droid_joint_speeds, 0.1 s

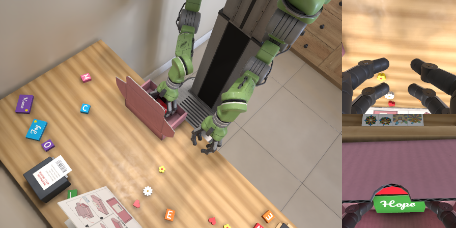R joints -36 -28 60 77 20 -107 -23, 458 3 26, 41 0 -91, -1 100 0, 84, tips 19 -51 146, 18 50 146, -18 43 147, -18 -43 146. L joints 11 -34 83 74 51 -132 -50, 486 262 139, 31 1 -95, -2 100 0, 26, tips 18 22 146, 18 -20 146, -18 -20 146, -18 20 146. Torso joints 702. Base. Camera 932 355 1140, -40 -24 -89, -70 70 13

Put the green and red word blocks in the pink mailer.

[-0.01, -0.01, 0.00, 0.01, 0.00, 0.00, 0.00, 0.27, 0.000, -0.024, 0.000, 0.000, 0.023, 0.000, 0.000, 0.033, 0.000, 0.000, -0.032, 0.000, 0.00, 0.00, 0.00, 0.00, 0.00, 0.00, 0.00, 0.78, 0.000, 0.000, 0.000, 0.000, 0.000, 0.000, 0.000, 0.000, 0.000, 0.000, 0.000, 0.000, 0.000, 0.000, 0.000, 0.00]
